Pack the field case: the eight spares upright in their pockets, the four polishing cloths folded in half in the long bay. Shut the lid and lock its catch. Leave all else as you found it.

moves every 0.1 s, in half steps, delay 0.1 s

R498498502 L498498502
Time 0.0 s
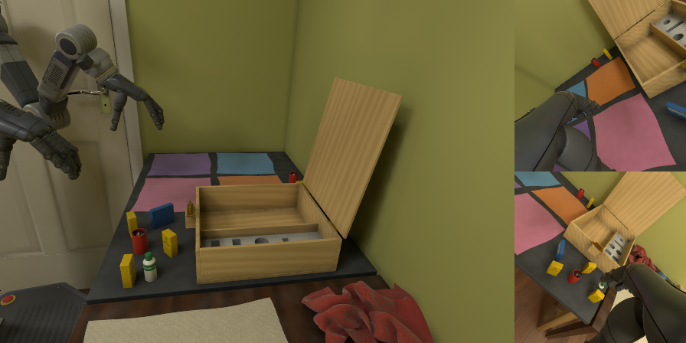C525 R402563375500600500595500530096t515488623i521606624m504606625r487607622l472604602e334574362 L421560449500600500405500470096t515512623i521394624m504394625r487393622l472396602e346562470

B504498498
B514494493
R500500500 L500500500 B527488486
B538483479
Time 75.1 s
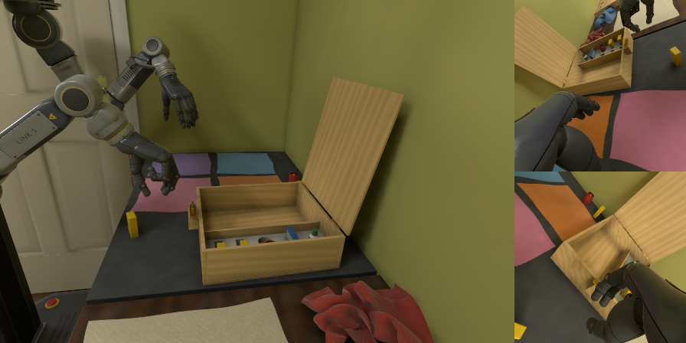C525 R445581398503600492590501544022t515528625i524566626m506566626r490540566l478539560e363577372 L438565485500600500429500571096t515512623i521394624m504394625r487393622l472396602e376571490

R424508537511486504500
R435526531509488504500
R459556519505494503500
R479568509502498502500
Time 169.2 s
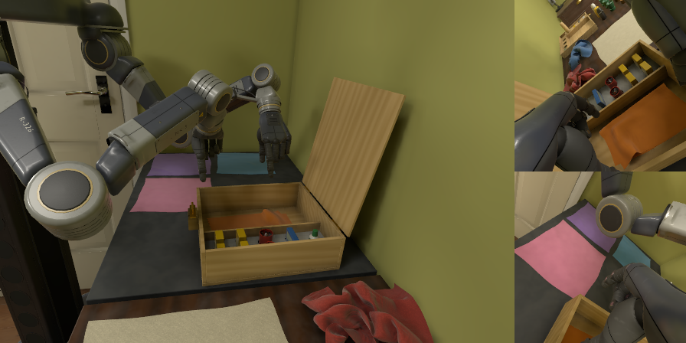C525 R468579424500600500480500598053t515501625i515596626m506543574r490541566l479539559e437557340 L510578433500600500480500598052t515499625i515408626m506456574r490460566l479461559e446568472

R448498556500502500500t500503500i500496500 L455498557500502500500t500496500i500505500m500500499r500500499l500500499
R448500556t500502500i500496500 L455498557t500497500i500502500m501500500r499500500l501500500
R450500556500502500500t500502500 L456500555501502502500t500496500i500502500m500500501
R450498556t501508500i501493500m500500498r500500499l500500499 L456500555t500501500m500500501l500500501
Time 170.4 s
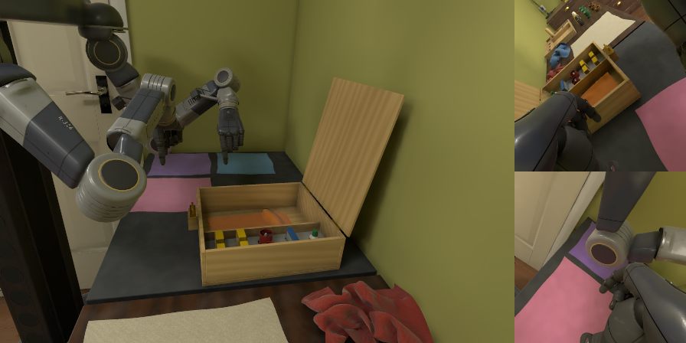C525 R434585457500600499485501599041t515508625i515586626m506543574r490541566l478539560e441562360 L478586464500600500485500599042t515492625i515414626m506456574r490460566l478461559e422583491

R443542521500504500500 L444540514e437520492
R446544522 L447544514501504502500e438518485
R453552518500502500500 L456552512e441514477
R464560512 L468558508500502500500
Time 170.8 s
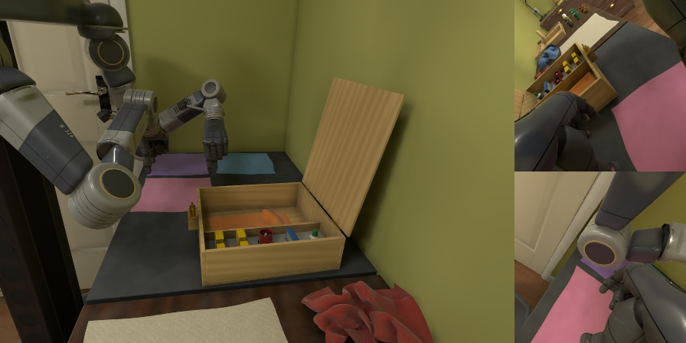C525 R422595462500600500487500599041t515508625i515586626m506543574r490541566l478539560e436568363 L467595467500600500488500599042t515492624i515414626m506456574r490460566l478461559e408587489

R479566507502502499500 L480564504
R490568503e472522485 L492566502
R497558499 L498554501
R499540498500500500500 L497538499
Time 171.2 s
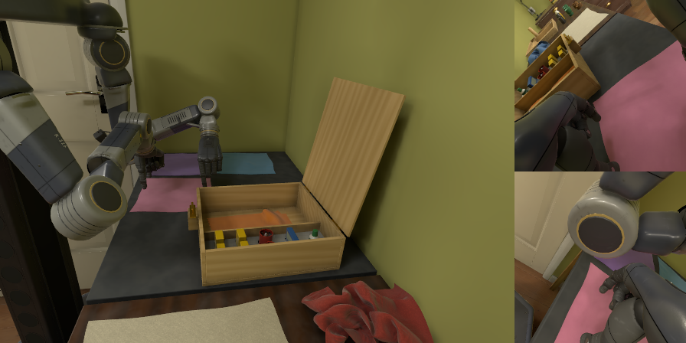C525 R418609463500600500488500599041t515508625i515586626m506543574r490541566l478539560e429574363 L463610468500600499488501599042t515492624i515414626m506456574r490460566l478461559e397589483

R497520499 L497518499
hold
R499500498
hold
L499500498
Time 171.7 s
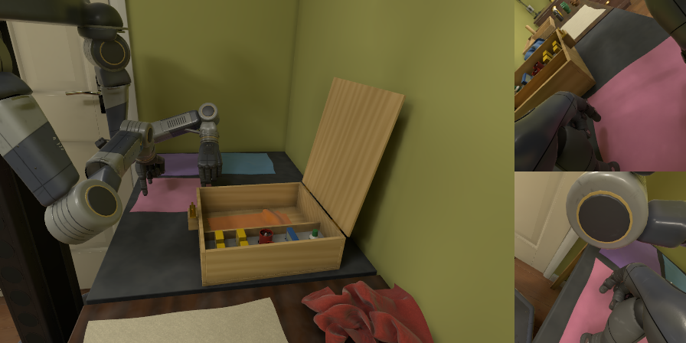C525 R418613463500600500488500599041t515508625i515586626m506543574r490541566l478539560e427575361 L463613468500600500488500599042t515492624i515414626m506456574r490460566l478461559e395590481

hold
R497500499
R497504499 L497502499
R497506499 L498506501
R500510500 L500510500
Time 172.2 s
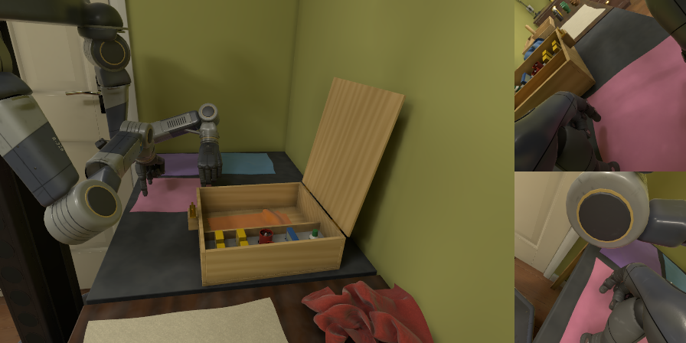C525 R418614463500600500488500599041t515508625i515586626m506543574r490541566l478539560e427575361 L463614468500600500488500599042t515492624i515414626m506456574r490460566l478461559e395590481

R500512500 L499510498
R497510499 L497510499
R497508499 L497510499
R499508498 L497508499
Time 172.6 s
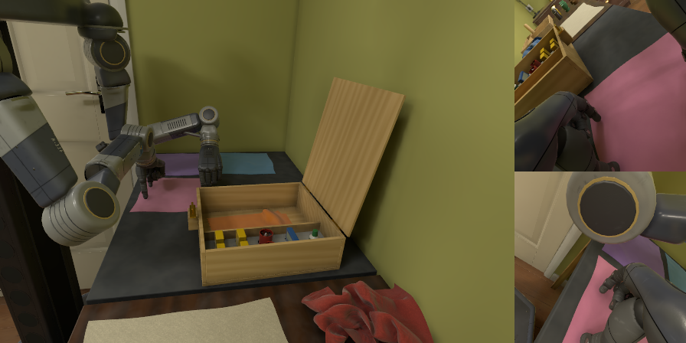C525 R418616463500600500488500599041t515508625i515586626m506543574r490541566l478539560e426576361 L464616468500600500488500599042t515492624i515414626m506456574r490460566l478461559e395590481

L499504498
hold
Lt501500500i501500499
Rt500499499
hold
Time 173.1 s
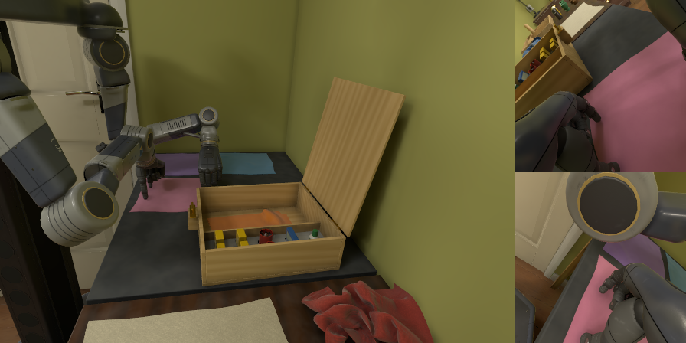C525 R418617463500600500488500599041t515508625i515586626m506543574r490541566l478539560e426576361 L464617468500600499488501599043t515493624i515414626m506456574r490460566l478461559e394590481

Rt500504500i500496500 Lt500495500i500506500
Rt500505500 Li500507500
Rt500506500
R500504500t500505500i500495500 Li500506500
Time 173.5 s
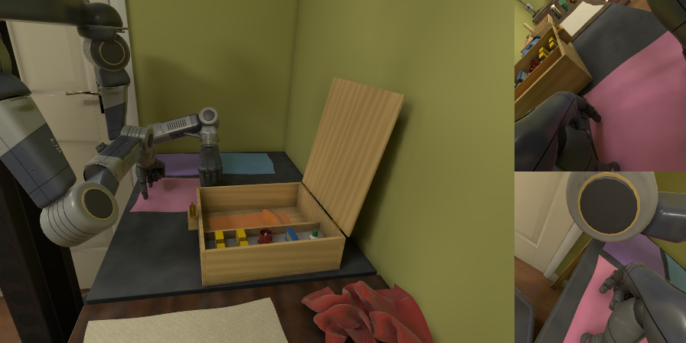C525 R418617463500600500488500599041t515508624i515585626m506543574r490541566l478539560e426576361 L464617468500600500488500599042t515493624i515416625m506456574r490460566l478461559e394590481

Rt500505500 Li500505500
Rt500505500 Lt500499500i500505500
Ri500495500 Li500505500
Li500505500
Rt500505500 Lt500499500
Ri500495500 Lt500499500i500505500
Rt500501500
Lt501495500i501504500
Lt501488500i502510499m500500498r500499498l501500499
Rt500501500i500495500 Lt501481499i502517498m500500497r500500497l501500497
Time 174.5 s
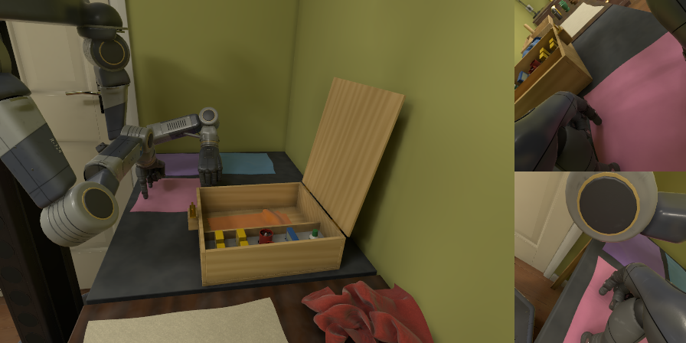C525 R418617463500600500488500599038t515509624i515582626m506543574r490541566l478539560e426576361 L464617468500600499488501599040t515494624i515420625m506456574r490460566l478461559e394590480

Rt500503500i501498500 Lt501480498i502518497m500500497
Rt500511500i501491499m500500498r500500498l501500498 Lt501480498i501514498m500500497r500500497
Rt501518499i502485498m500500497r500500497l501500497 Lt501482497i500510498m500500497r500500497l501499498
Rt501520498i502482497 Lt501485498i500508499m500500497l501499498
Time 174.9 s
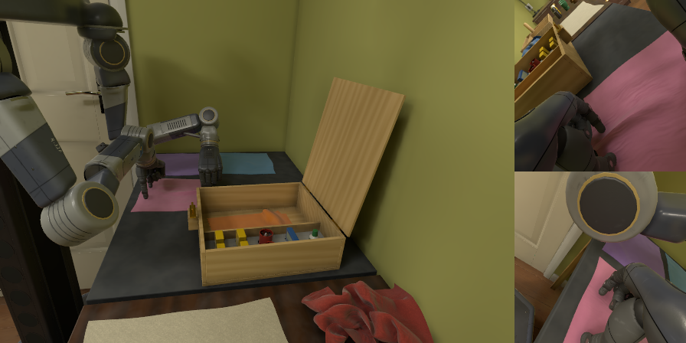C525 R418617463500600500488500599038t515509624i515581625m506543574r490541566l479539560e426576361 L464617468500600500488500599018t515480623i517438623m506456571r490460563l479461556e394590481

Rt501521498i501486498m500500497r500500497l501500497 Lt501488498i501508498m500500497r500500497l500499498
Rt501520497i501490498m500500497r500500497 Lt501491498i501507498m500500497l500500498
Rt501517497i500492499m500500497l501500498 Lt501491498i501506499m500500497r500499497l500500498
Rt500514497i500492499m500500497r500500497l500500498 Li500506499m500500497l500499498
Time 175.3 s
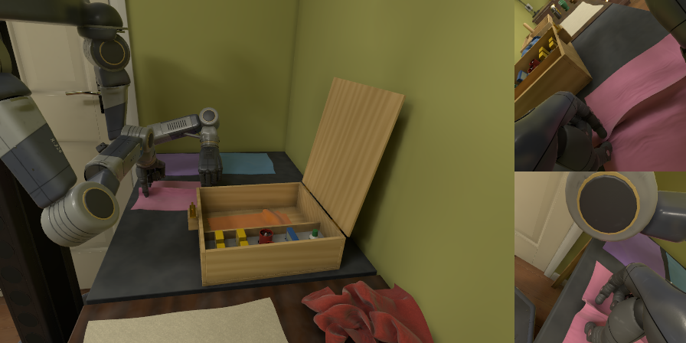C525 R418617463500600499488501599014t516524623i517562623m506543570r490540562l479539556e426576361 L464617468500600500488500599000t516466622i517447621m507456567r490460559l479460554e394590480

Rt499498502i498505503m500500506r500500505l500500504 Lt500492498r500499498l500499498
Rt499496503i498505503 Lt500491498i501508498m500499498r500499499
Rt499496503i499504503 Lr500499499l500499499
Rt499499502i499500502 Lt500490497i501509497
